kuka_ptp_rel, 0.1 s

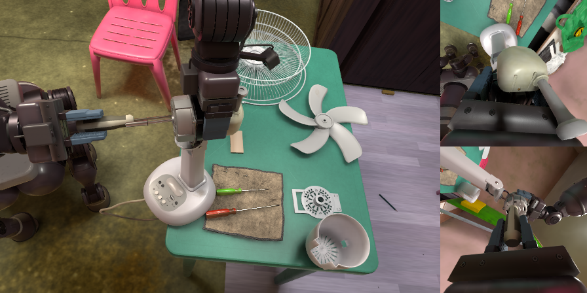R joints 100 5 -106 88 -48 -39 10, 466 338 1032, 21 98 -4, -69 18 70, 25. L joints 64 102 -71 104 104 -59 93, 532 515 1053, 19 -11 -97, 96 -20 21, 74. Torso joints 246. Camera 788 368 1447, -42 30 -86, 43 90 10

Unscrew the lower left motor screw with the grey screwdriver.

R: PTP_REL {A1 3.14, A2 -1.26, A3 -2.86, A4 0.21, A5 1.26, A6 -2.81, A7 -7.72}
R: GRIP(0.0)
L: PTP_REL {A1 0.09, A2 0.02, A3 0.07, A4 -0.02, A5 0.03, A6 -0.10, A7 0.00}
L: GRIP(65.0)
